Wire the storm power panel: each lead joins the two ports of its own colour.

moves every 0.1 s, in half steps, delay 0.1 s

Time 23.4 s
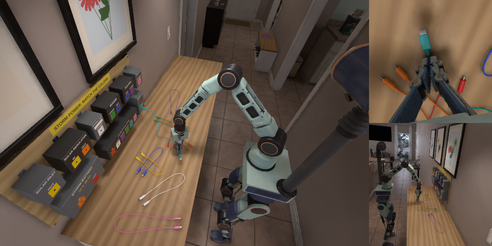C546 R506744424501600495404500471002e554603418

hold
hold
hold
hold
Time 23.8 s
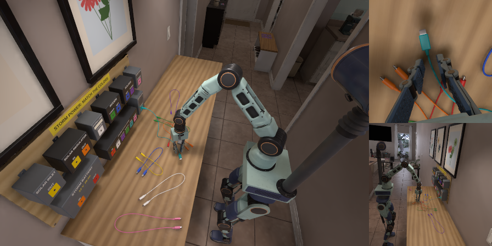C546 R506744424501600495404500471030e554603418

hold
R500490500
R500466500
R504452498494500498536
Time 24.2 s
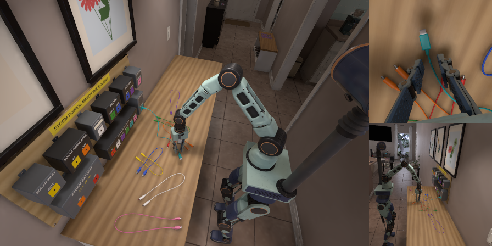C546 R506741424501600495404500471030e555601417

R508462492480502495500
R511478489467502490500
R515490485457502486500
R515494481453502487500
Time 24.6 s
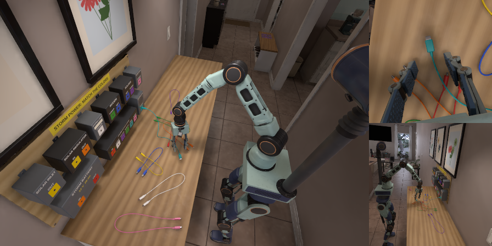C546 R508735421508596474404500472066e560603427

R517496481451504487500e511566582
R517496483449504487500
R517494483451502487500
R513496483459502490500
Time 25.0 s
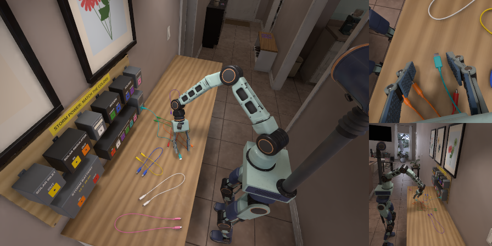C546 R512733417516579441403500474066e562618443

R507498490478502493500
R502500498492500498500
hold
hold
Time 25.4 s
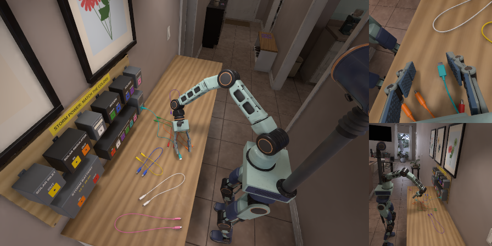C546 R513733416518572433403500474066e562623446

hold
hold
R500502500
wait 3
R484518497502500498464
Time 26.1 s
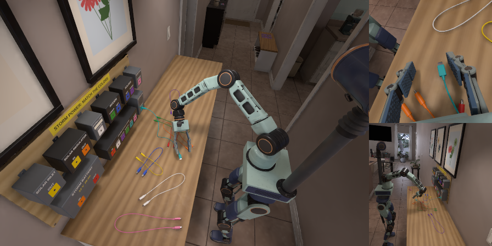C546 R513733416518572433403500474066e562623446

R470536498
R476544499
R492542504500502502500
R500532504500502502500
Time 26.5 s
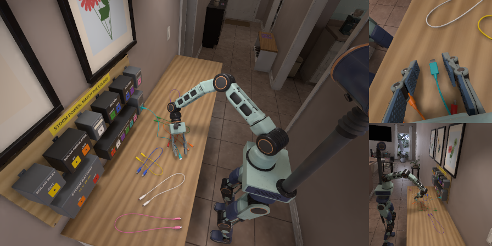C546 R508741416518572433403501474036e557631446

R500522504
R498512502
R500504500
hold
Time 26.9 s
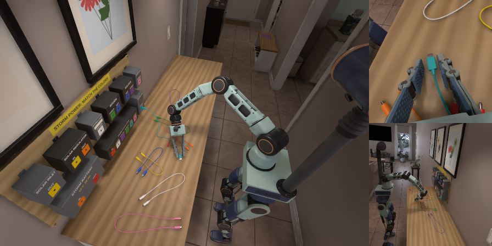C546 R508744417518572433403500475030e556633447

hold
R500504500502500500490
R500504500500500500490
R500504500500500500490
R500504500500500500479
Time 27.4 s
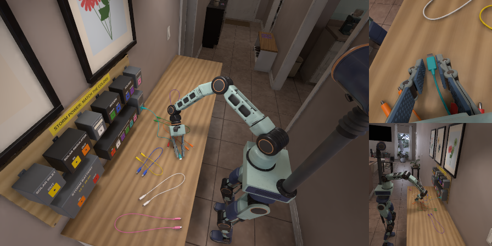C546 R508744417518572433403501475021e556634447

hold
hold
hold
hold
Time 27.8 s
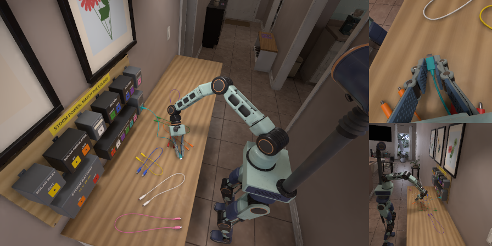C546 R508745417518572433403501475016e556634447

hold
hold
R492474508
R485448517502504502500
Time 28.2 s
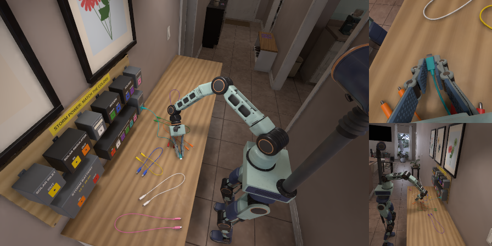C546 R508743417518572433403501475016e556633447

R475442519500514502500
R471454516498526500500
R463466516496540502500
R459472516498550502500e543474518
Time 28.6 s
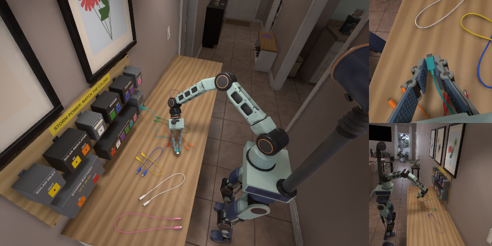C546 R501732421504572431400499494016e561626447

R459474516498552502500e543472516
R457474516496552504500
R457476516496552504500
R457476516498552502500
